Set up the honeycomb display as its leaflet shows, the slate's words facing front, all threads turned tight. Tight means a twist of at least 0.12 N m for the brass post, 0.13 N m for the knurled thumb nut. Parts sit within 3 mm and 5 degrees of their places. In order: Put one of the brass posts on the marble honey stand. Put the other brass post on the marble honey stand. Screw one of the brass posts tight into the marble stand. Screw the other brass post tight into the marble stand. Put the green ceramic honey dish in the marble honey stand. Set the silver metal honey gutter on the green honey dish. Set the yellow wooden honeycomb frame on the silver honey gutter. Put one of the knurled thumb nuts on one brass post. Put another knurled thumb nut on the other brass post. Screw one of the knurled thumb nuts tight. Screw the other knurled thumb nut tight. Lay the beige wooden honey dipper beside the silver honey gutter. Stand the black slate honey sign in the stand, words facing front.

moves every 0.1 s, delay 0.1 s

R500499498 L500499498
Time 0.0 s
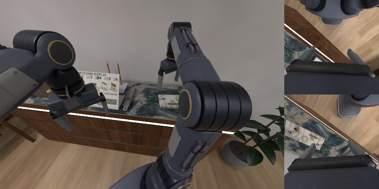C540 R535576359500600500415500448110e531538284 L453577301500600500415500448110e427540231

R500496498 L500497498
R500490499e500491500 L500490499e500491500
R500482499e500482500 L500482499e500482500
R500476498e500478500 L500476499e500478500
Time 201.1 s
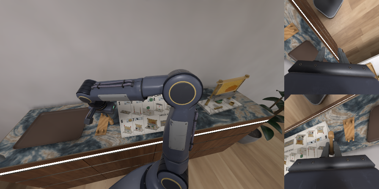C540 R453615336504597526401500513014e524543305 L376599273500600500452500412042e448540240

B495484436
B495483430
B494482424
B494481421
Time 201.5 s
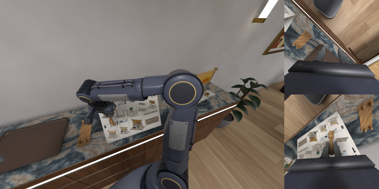C540 R453615336504597526401500513014e523543305 L376599273500600500452500412042e447540239

B494481421
B494481422
B493481424
B494483430
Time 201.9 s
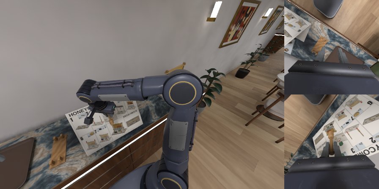C540 R453615336504597526401500513014e523543305 L376599273500600500452500412042e447540239

R502499499 B495485439
B496487446
B497489456
B498492466
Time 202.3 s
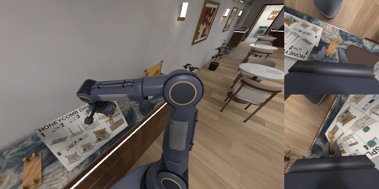C540 R453615336503597526401500513014e526543304 L376599273500600500452500412042e448540241

B499495479
B500498491
B501499492
B503497484
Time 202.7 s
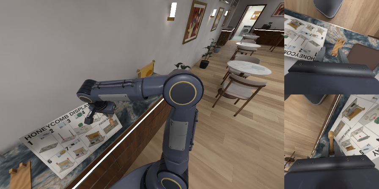C540 R453615336504597526401500513014e526543304 L376599273500600500452500412042e448540241

B505495472
B507493460
B509491449
B511489439
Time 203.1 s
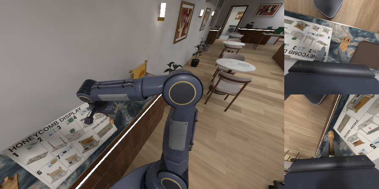C540 R453615337504597526401500513014e526543305 L376599273500600500452500412042e448540241

B513488432
B513487426
B513487423
B514486421
